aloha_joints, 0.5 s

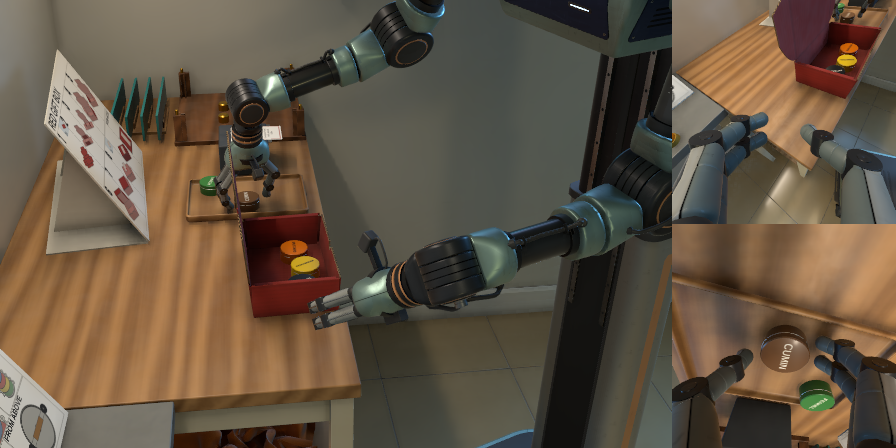R joints 3 30 68 16 -75 -5, 394 -534 32, -5 -25 -97, 100 -4 -4, 66, tips 0 -42 145, 12 41 146, -12 41 147. L joints 0 -4 89 46 -72 0, 486 43 144, 29 -73 -62, -96 -23 -17, 34, tips 0 26 146, 12 -25 147, -12 -25 147. Torso joints 915. Base. Camera 922 894 834, -40 -77 -50, -89 46 0
[0.004, -0.064, 1.552, 0.809, -1.263, 0.006, 0.27, 0.000, 0.026, 0.146, 0.012, -0.025, 0.147, -0.012, -0.025, 0.147, 0.057, 0.531, 1.183, 0.284, -1.300, -0.089, 0.52, 0.000, -0.042, 0.145, 0.012, 0.041, 0.146, -0.012, 0.041, 0.147, 0.915, 0.000, 0.000, 0.000]

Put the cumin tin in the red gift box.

[0.004, -0.064, 1.552, 0.809, -1.263, 0.005, 0.27, 0.000, 0.026, 0.146, 0.012, -0.025, 0.147, -0.012, -0.026, 0.147, 0.068, 0.521, 1.154, 0.275, -1.280, -0.096, 0.38, 0.000, -0.031, 0.145, 0.012, 0.030, 0.146, -0.012, 0.031, 0.147, 0.915, 0.000, 0.000, 0.001]
